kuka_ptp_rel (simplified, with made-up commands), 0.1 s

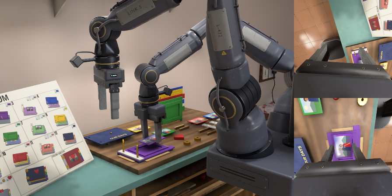R joints -39 70 14 71 -34 64 -22, 410 180 65, 0 -9 -100, -100 0 0, 54. L joints 4 0 -26 106 -19 64 -133, 321 432 230, 0 0 -100, 94 -34 0, 96. Torso joints 580. Base. Camera -524 1078 519, 71 -67 -24, -69 -73 -2

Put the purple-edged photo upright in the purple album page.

R: PTP_REL {A1 -0.39, A2 0.78, A3 -0.01, A4 -0.75, A5 0.02, A6 0.00, A7 0.21}
R: GRIP(43.9)
